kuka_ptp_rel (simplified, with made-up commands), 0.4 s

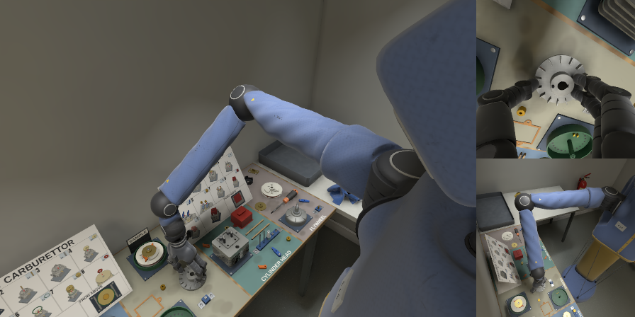R joints 88 41 -125 103 -57 -5 -31, 656 -283 34, -9 0 -100, -100 0 9, 61, tips 0 -43 176, 15 41 178, -15 41 178. Torso joints 922. Camera 208 230 1042, 32 -74 -59, -93 -37 -3

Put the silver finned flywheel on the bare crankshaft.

PTP_REL {A1 -0.85, A2 0.27, A3 0.95, A4 -0.34, A5 -0.49, A6 -0.34, A7 -0.48}
GRIP(45.5)
SET_thumb({thumb_x 0.0, thumb_y 6.4, thumb_z -0.3})
